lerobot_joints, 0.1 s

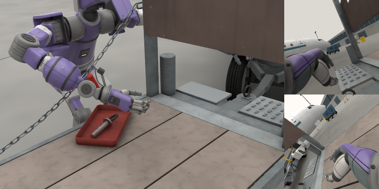R joints 144 45 -130 93 69 14 116, 673 -65 690, 1 96 -26, 97 -7 -23, 46, tips 15 16 124, 21 77 125, 4 77 125, -12 78 122. L joints 84 83 -54 67 -1 22 100, 643 576 687, 61 -19 -77, -79 -13 -60, 40, tips 15 -19 125, 21 -74 125, 4 -74 125, -13 -75 122. Torso joints 123. Camera 1683 -774 1280, -74 52 -42, 59 81 -5
{"right_j1.pos": 144.3, "right_j2.pos": 45.0, "right_j3.pos": -129.8, "right_j4.pos": 93.3, "right_j5.pos": 68.6, "right_j6.pos": 13.9, "right_j7.pos": 116.1, "right_grip.pos": 48, "right_thumb_x.pos": 15.1, "right_thumb_y.pos": 15.9, "right_thumb_z.pos": 124.1, "right_index_x.pos": 21.4, "right_index_y.pos": 77.2, "right_index_z.pos": 125.2, "right_middle_x.pos": 3.7, "right_middle_y.pos": 77.2, "right_middle_z.pos": 124.8, "right_ring_x.pos": -12.5, "right_ring_y.pos": 78.0, "right_ring_z.pos": 121.5, "left_j1.pos": 84.0, "left_j2.pos": 83.0, "left_j3.pos": -53.9, "left_j4.pos": 66.6, "left_j5.pos": -1.5, "left_j6.pos": 21.9, "left_j7.pos": 99.9, "left_grip.pos": 41, "left_thumb_x.pos": 15.1, "left_thumb_y.pos": -19.3, "left_thumb_z.pos": 124.6, "left_index_x.pos": 20.9, "left_index_y.pos": -74.0, "left_index_z.pos": 125.3, "left_middle_x.pos": 3.8, "left_middle_y.pos": -74.1, "left_middle_z.pos": 125.1, "left_ring_x.pos": -12.6, "left_ring_y.pos": -75.0, "left_ring_z.pos": 121.7, "t1.pos": 122.9}

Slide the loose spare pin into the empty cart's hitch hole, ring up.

{"done": true}
